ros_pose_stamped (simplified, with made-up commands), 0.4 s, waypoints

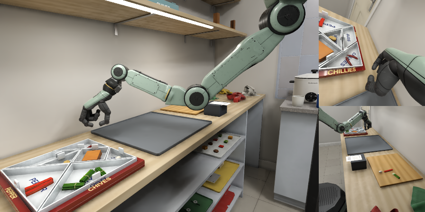R 685 421 77, 2 -1 -100, 65 76 1, 10, tips 22 35 129, 23 78 130, 8 52 89, -13 48 79. Base. Camera -57 850 333, 64 -74 -21, -76 -64 -4
pose: {position: {x: 0.6847, y: 0.4215, z: 0.0774}, orientation: {x: 0.345, y: 0.939, z: 0.000, w: 0.011}}
gripper: {position: 0.0103}
thumb: {thumb_x: 0.0222, thumb_y: 0.0353, thumb_z: 0.1288}
index: {index_x: 0.0233, index_y: 0.0775, index_z: 0.1305}
middle: {middle_x: 0.0081, middle_y: 0.0520, middle_z: 0.0888}
ring: {ring_x: -0.0131, ring_y: 0.0480, ring_z: 0.0792}
base: {forward: 0.0000, left: 0.0000, turn_left: 0.000}

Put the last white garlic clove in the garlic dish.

pose: {position: {x: 0.7295, y: 0.2792, z: 0.0759}, orientation: {x: 0.525, y: 0.851, z: -0.015, w: 0.025}}
thumb: {thumb_x: 0.0225, thumb_y: 0.0359, thumb_z: 0.1288}
index: {index_x: 0.0233, index_y: 0.0775, index_z: 0.1304}
middle: {middle_x: 0.0081, middle_y: 0.0527, middle_z: 0.0883}
ring: {ring_x: -0.0132, ring_y: 0.0480, ring_z: 0.0797}
